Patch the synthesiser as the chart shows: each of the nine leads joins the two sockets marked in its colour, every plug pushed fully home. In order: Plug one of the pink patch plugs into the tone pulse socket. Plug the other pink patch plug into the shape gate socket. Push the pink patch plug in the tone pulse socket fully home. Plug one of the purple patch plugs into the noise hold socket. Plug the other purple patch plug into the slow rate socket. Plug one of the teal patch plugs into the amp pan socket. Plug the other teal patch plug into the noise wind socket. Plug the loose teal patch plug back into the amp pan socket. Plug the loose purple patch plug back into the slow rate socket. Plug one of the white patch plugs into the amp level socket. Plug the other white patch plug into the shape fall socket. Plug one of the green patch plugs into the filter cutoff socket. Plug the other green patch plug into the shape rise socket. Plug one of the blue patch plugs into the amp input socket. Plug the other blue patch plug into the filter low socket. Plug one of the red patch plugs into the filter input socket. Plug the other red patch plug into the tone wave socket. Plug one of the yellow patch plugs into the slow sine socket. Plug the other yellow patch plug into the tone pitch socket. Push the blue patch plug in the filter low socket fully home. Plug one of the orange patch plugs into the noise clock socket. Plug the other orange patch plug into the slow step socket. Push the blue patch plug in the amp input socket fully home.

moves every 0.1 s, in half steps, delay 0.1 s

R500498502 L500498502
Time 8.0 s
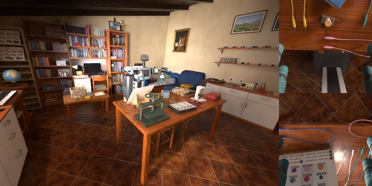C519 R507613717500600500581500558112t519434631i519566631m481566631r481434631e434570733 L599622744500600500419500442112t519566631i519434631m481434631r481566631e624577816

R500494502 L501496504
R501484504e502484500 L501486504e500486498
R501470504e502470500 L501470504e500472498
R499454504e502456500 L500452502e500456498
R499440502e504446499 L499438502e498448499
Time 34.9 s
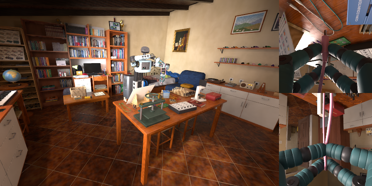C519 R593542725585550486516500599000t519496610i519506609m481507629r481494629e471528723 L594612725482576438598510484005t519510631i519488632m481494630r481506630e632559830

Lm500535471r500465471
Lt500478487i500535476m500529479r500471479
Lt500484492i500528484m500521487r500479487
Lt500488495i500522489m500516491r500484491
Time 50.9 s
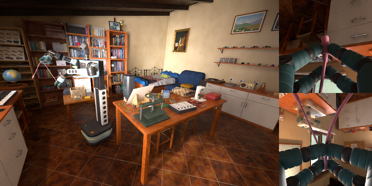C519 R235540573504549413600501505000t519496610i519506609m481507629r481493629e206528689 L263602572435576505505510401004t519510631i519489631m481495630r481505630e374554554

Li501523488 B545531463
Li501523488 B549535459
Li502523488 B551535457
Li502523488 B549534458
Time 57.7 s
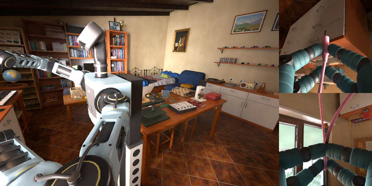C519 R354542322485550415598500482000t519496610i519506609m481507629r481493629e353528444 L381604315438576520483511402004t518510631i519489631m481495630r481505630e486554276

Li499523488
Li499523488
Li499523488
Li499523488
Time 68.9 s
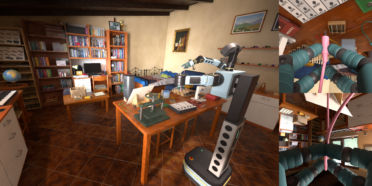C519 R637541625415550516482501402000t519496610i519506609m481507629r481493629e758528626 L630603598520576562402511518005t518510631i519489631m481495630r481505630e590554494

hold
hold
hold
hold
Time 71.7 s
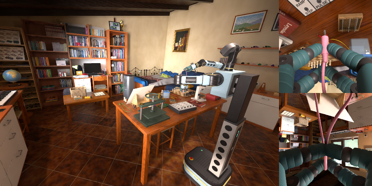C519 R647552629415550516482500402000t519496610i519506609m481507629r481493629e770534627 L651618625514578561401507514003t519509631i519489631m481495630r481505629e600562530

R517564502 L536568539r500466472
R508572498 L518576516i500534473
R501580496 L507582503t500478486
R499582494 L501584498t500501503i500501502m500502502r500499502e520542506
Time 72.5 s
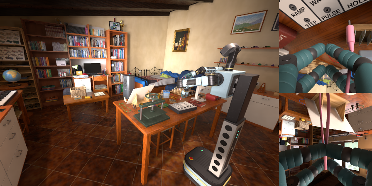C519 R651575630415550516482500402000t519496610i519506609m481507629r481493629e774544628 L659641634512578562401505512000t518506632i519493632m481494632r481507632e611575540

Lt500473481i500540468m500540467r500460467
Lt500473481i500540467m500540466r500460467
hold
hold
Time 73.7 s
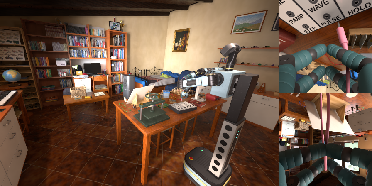C519 R651578630415550516482500402000t519496610i519506609m481507629r481493629e774545628 L659644634511578561401505512006t519513630i519491629m481491630r481510629e612576540

hold
Lt500504500
hold
hold
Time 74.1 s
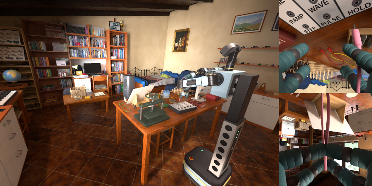C519 R651578630415550516482500402000t519496610i519506609m481507629r481493629e774545628 L659644634511578561401505512047t519531631i519469631m481468631r481531631e612576540

hold
L499496496
R499492496 L498492492
R499476496 L496478484
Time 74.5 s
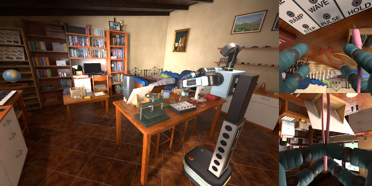C519 R651578630415550516482500402000t519496610i519506609m481507629r481493629e774545628 L659644634511578561401505512048t519532631i519468631m481468631r481531631e612576540

R499460496 L496464474
R499446496 L494452466
R497438495 L491444461
R488434493 L480440458500502500500e462464468
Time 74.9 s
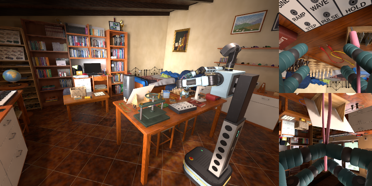C519 R651573630415550516482500402000t519496610i519506609m481507629r481493629e774543628 L658639631511578562401505512048t519532631i519468631m481468631r481531631e608574538

R479432491 L465438457500502502500e458458461
R469432491 L451438458502504501500e455456451
R464432488 L440438457503504503500e456456443
R460432487 L434438456503506503500
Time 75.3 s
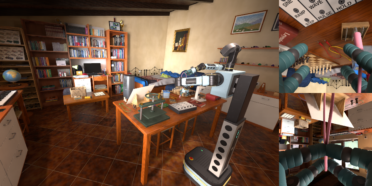C519 R648562629415550516482500402000t519496610i519506609m481507629r481493629e771538627 L653629624511578562401504513048t519532631i519468631m481468631r481531631e602568531

R460432487 L434438454501506504500
R460430487 L434438456501506504500
R462434488 L436440458503506503500
R469442489e461470493 L444448464
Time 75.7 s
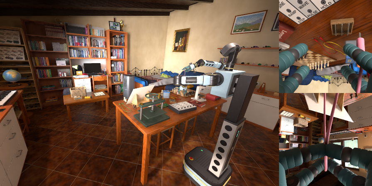C519 R641550627415550516482500402000t519496610i519506609m481507629r481493629e764532627 L642619617512577563401502516048t519532631i519468631m481468631r481531631e595561520

R475456491 L456460471
R486472493 L473474482500502502500
hold
hold
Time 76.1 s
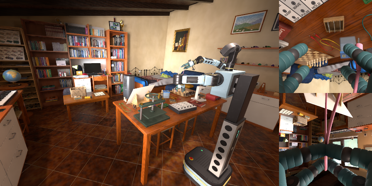C519 R636542626415550516482500402000t519496610i519506609m481507629r481493629e758528626 L634612612512576564402500518048t519532631i519468631m481468631r481531631e591557510

hold
hold
hold
hold
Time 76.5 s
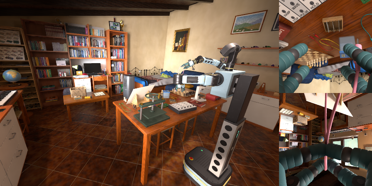C519 R636542626415550516482500402000t519496610i519506609m481507629r481493629e758528626 L633611612512576563402500519048t519532631i519468631m481468631r481531631e591557510

hold
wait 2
L498518499e501500504
L494536499
L490550500
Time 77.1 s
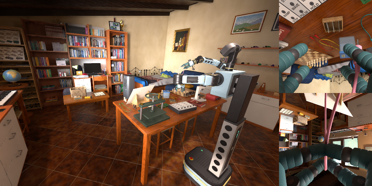C519 R636542626415550516482500402000t519496610i519506609m481507629r481493629e758528626 L633613612512576563402500519048t519532631i519468631m481468631r481531631e591557510

L490554500
L491552496
L495548489
R503498497 L502538475
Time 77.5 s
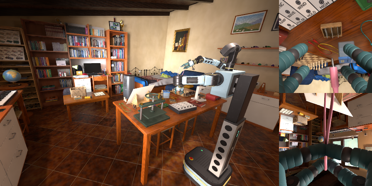C519 R636542626415550516482500402000t519496610i519506609m481507629r481493629e758528626 L631622612512576563402500519048t519532631i519468631m481468631r481532631e592560510

L506522464
L508500465
L508478473
L507458488e497478495
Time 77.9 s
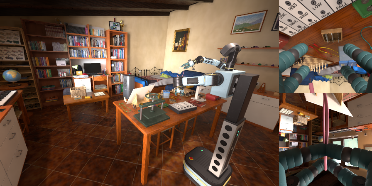C519 R636542626415550516482500402000t519496610i519506609m481507629r481493629e758528626 L632625607512576564402500519048t519532631i519468631m481468631r481532631e591562507

L506446499e496468499
L505442513e499470513
L508446525
L509456529
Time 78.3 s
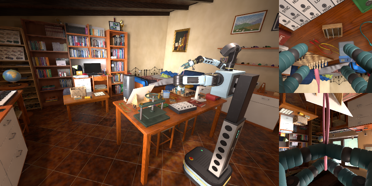C519 R636542626415550516482500402000t519496610i519506609m481507629r481493629e758528626 L632616607512576564402500518048t519532631i519468631m481468631r481532631e591558506

L508466525
L506480517
hold
hold
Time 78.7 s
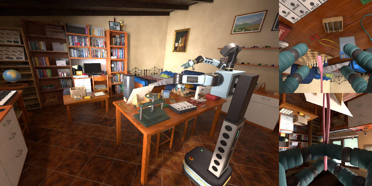C519 R636542626415550516482500402000t519496610i519506609m481507629r481493629e758528626 L633611611512577563402500519048t519532631i519468631m481468631r481532631e591556510

hold
L501498498
hold
hold
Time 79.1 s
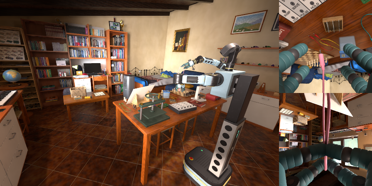C519 R636542626415550516482500402000t519496610i519506609m481507629r481493629e758528626 L633611611512576563402500519048t519532631i519468631m481468631r481532631e591556510

hold
hold
hold
hold
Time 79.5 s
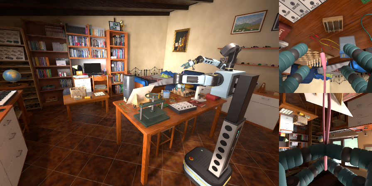C519 R636542626415550516482500402000t519496610i519506609m481507629r481493629e758528626 L633611611512576563402500519048t519532631i519468631m481468631r481532631e591556510

hold
hold
hold
hold
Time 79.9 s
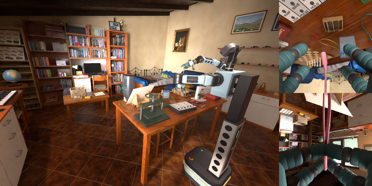C519 R636542626415550516482500402000t519496610i519506609m481507629r481493629e758528626 L633611611512576563402500519048t519532631i519468631m481468631r481532631e591556510

hold
hold
hold
hold
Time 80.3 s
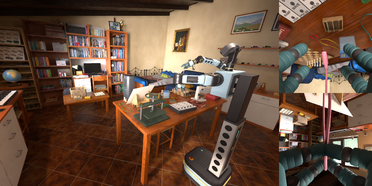C519 R636542626415550516482500402000t519496610i519506609m481507629r481493629e758528626 L633611611512576563402500518048t519532631i519468631m481468631r481532631e591556510

hold
hold
hold
hold
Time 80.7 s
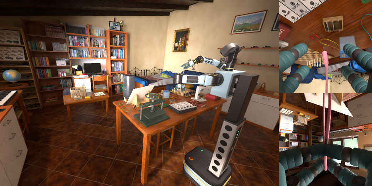C519 R636542626415550516482500402000t519496610i519506609m481507629r481493629e758528626 L633611611512576563402500519048t519532631i519468631m481468631r481532631e591556510

hold
hold
L499502515501500487500t500496500i500503500m500503500r500496500
L499504529500500475500t500495500i500510500m500510500r500495500
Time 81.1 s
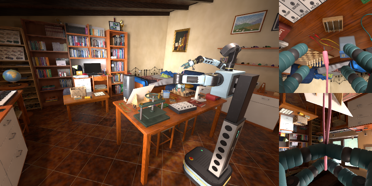C519 R636542626415550516482500402000t519496610i519506609m481507629r481493629e758528626 L633611612512576563402500519048t519532631i519468631m481468631r481531631e591556510

L500504545502498473500t500495500i500505500r500495500
L504502552501498479500t500495500i500505500m500505500r500495500
L510500557t500495500i500504500m500503500r500494500
L511498557501500496500t500496499i500507499m500506499r500493499
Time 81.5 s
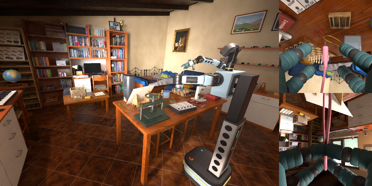C519 R636542626415550516482500402000t519496610i519506609m481507629r481493629e758528626 L634612619522574564403514518035t519526631i519474631m481476631r481526631e592558513

L512498549t500487496i500521493m500521493r500480493
L509498537t500494499i500508498m500508498r500492498
L505498521t500502501i500496501m500495501r500504501
hold
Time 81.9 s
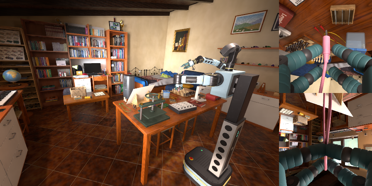C519 R636542626415550516482500402000t519496610i519506609m481507629r481493629e758528626 L635612627523574564403515518013t519516629i519488628m481488628r481513628e595559521

hold
hold
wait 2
L499500494
L498498492
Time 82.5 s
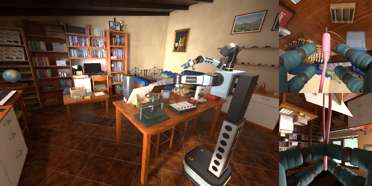C519 R636542626415550516482500402000t519496610i519506609m481507629r481493629e758528626 L635612628523573564403515518027t519522631i519479631m481478631r481522631e595559522

L498498492
hold
hold
hold
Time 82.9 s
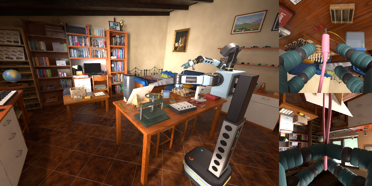C519 R636542626415550516482500402000t519496610i519506609m481507629r481493629e758528626 L635612627523573564403515518027t519522631i519478631m481478631r481522631e595559522

L501500496t500495500i500504500m500504500r500496500
hold
L501500494t500495500r500496500
Lt500495500i500504500m500504500r500496500
Lt500495500i500504500r500496500
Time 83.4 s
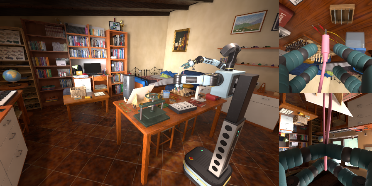C519 R636542626415550516482500402000t519496610i519506609m481507629r481493629e758528626 L635612627523573564403515518019t519517631i519482631m481481631r481518631e595559521

Lt500495500m500504500r500496500
Lt500495500i500504500m500504500r500496500
Lt500495500i500504500r500496500
Lt500495500m500504500r500496500
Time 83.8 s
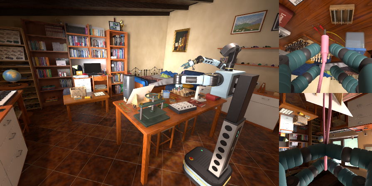C519 R636542626415550516482500402000t519496610i519506609m481507629r481493629e758528626 L635612627523573564403515518010t519511631i519486631m481486631r481514631e595559521

Lt500501499i500499500m500504500r500496500
R503500497 Lt500501500r500496501
R508504498 L506502501m500504500r500496500
R528518506 L526514506501500504500m500504501r500495500e509496522
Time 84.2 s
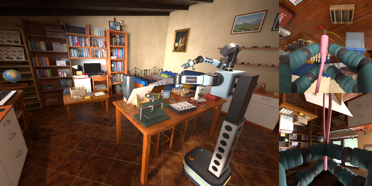C519 R636542626415550516482500402000t519496610i519506609m481507629r481493629e758528626 L635612627523573564403515518010t519511631i519485631m481490631r481510631e595559521

R552534512 L552528512500500508500e520506542
R579552520 L579540520499500513500m500504500r500497500e530510559
R594566525 L596552524498498517500t500488495i500517494m500515492r500484492
R601572525 L601556525500498516500t500478488i500531483m500529480r500470480
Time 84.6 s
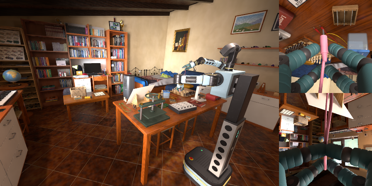C519 R643547628415550516482500402000t519496610i519506609m481507629r481493629e765531627 L641616629520574564402511518010t519511632i519485631m481492632r481506632e597560526

R594576523 L594560523500498516500t500472482i500540472m500537469r500462468
R567580515 L569566514
R539582507 L543574506t500475484
R517584502e520526497 L518580500501500504500e529542520
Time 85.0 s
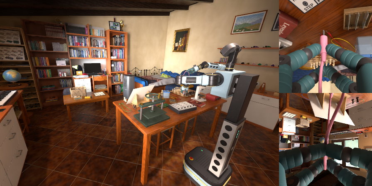C519 R659559632414549516482500402000t519496610i519506609m481507629r481493629e781540625 L657626633513577563402502517003t519507630i519487631m481495630r481504631e606565538

R503582497 L503580497500500502500e523540509
R501570496 L499570496e517534504
R501554496 L499554496e515530503
R501532496 L501532496e508518500
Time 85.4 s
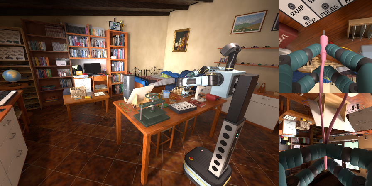C519 R660573633415550516482500402000t519496610i519506609m481507629r481493629e784545624 L659640634512577563401501517003t519507630i519487631m481495630r481504631e610572540

Le504508501
L499504496
hold
hold
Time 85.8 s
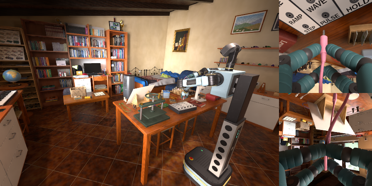C519 R661577633415550516482500402000t519496610i519506609m481507629r481493629e784546624 L659644634512577563402501517003t519507630i519487631m481495630r481504631e611575540

hold
hold
hold
Lt500476485i500539471
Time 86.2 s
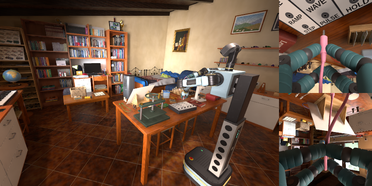C519 R661577633415550516482500402000t519496610i519506609m481507629r481493629e784546624 L659644634512577563401501517003t519507630i519487631m481495630r481504631e611575540

hold
hold
hold
hold
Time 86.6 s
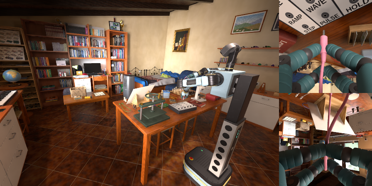C519 R661577633415550516482500402000t519496610i519506609m481507629r481493629e784546624 L659644634512577563401501517003t519507630i519487631m481495630r481504631e611575540

hold
hold
hold
hold
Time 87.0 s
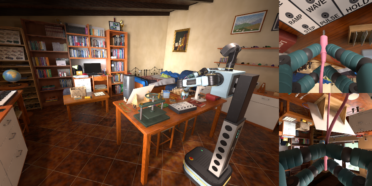C519 R661577633415550516482500402000t519496610i519506609m481507629r481493629e784546624 L659644634512577563401501517003t519507630i519487631m481495630r481504631e611575540

hold
hold
hold
hold
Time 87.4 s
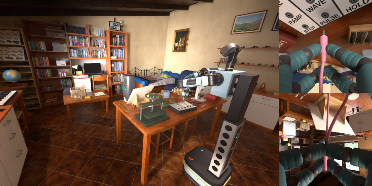C519 R661577633415550516482500402000t519496610i519506609m481507629r481493629e784546624 L659644634512577563401501517003t519507630i519487631m481495630r481504631e611575540

hold
hold
hold
hold
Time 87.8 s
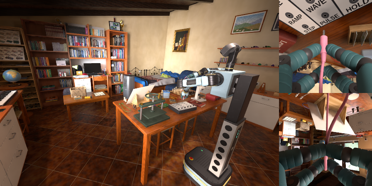C519 R661577633415550516482500402000t519496610i519506609m481507629r481493629e784546624 L659644634512577563401501517003t519507630i519487631m481495630r481504631e611575540

Lt500476486i500540470
hold
hold
hold
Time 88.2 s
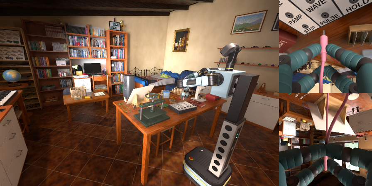C519 R661577633415550516482500402000t519496610i519506609m481507629r481493629e784546624 L659644634512577563401501517003t519507630i519488631m481495630r481504631e611575540

hold
R500516500 L500516500
R501532504 L502532501
R501538504 L502538500
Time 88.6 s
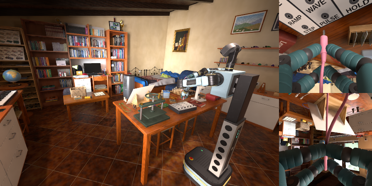C519 R661578633415550516482500402000t519496610i519506609m481507629r481493629e784546624 L659645634512577563401501517003t519507630i519488631m481495630r481504631e611575540

R502530501 L501530498
R501518498 L501518496
hold
R499502494
